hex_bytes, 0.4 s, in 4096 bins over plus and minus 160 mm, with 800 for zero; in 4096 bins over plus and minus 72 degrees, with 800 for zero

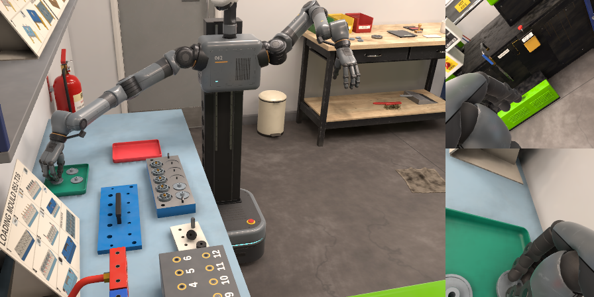R -638 893 1471, 1 100 1, -36 1 -93, 6, tips 17 36 123, 24 57 125, 6 60 124, -13 41 65. L 509 598 1778, 0 100 1, -27 -1 96, 96, tips 17 13 122, 29 -106 123, 6 -107 125, -18 -107 121. Base. Camera 928, 0 46 89, 100 -1 0

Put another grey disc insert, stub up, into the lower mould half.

AEE76B63C8017F87FAFFF7F77DF80880480C8028007F17FE7FF8017D8800800800800800800000800800800800800800800800800800800800800800800
